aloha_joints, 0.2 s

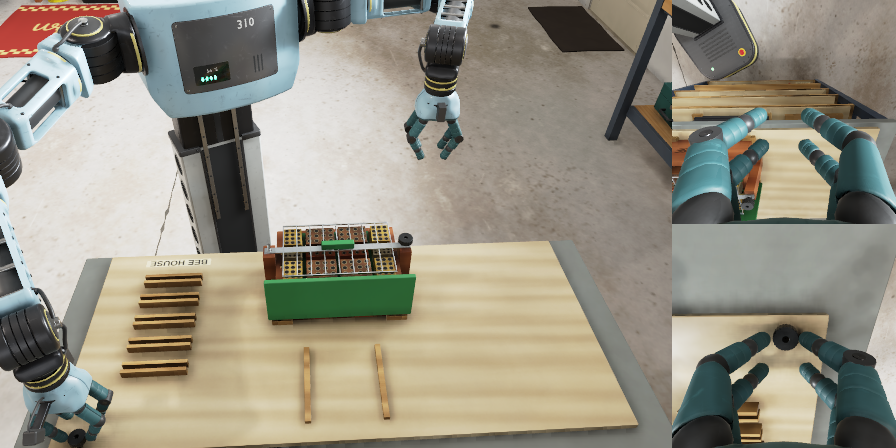R joints 79 52 -101 57 -84 70 -61, 545 -440 885, 0 1 -100, -42 -91 -1, 27, tips 19 -21 132, 19 22 131, -19 24 132, -19 -25 132. L joints 96 86 -94 129 -89 91 107, 362 323 1038, 0 0 -100, 44 90 0, 32, tips 18 24 131, 19 -24 131, -19 -24 131, -19 24 131. Torso joints 761. Base. Camera 1101 -291 1681, -65 35 -67, 47 88 0
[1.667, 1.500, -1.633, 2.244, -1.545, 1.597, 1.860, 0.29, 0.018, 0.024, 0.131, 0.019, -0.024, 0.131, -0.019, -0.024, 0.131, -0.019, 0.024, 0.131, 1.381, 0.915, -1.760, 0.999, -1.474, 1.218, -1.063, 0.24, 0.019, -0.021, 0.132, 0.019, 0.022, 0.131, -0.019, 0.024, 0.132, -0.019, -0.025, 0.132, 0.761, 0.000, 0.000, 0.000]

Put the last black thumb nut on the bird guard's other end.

[1.667, 1.500, -1.633, 2.245, -1.545, 1.597, 1.860, 0.29, 0.018, 0.024, 0.131, 0.019, -0.024, 0.131, -0.019, -0.023, 0.131, -0.019, 0.024, 0.131, 1.369, 0.910, -1.760, 0.991, -1.474, 1.204, -1.066, 0.17, 0.019, -0.017, 0.132, 0.019, 0.016, 0.131, -0.019, 0.018, 0.132, -0.019, -0.019, 0.132, 0.761, 0.000, 0.000, 0.000]
